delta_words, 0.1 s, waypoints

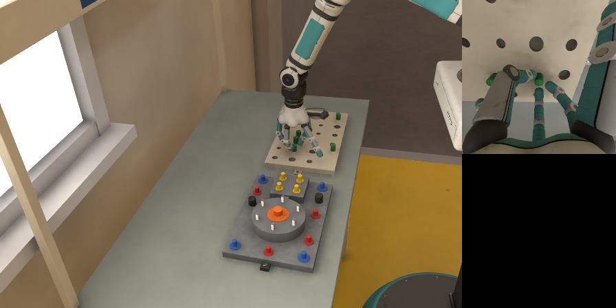R 141 896 1357, 0 100 0, -94 0 -33, 25, tips 0 -21 146, 113 -37 129, 12 16 147, -12 17 147, -109 -35 132. Base. Camera 942, -5 56 83, 100 8 0

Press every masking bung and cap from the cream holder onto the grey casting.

R down 6 tipaway 0 close 15t500507500i500501501m494492499r505493499l496499496
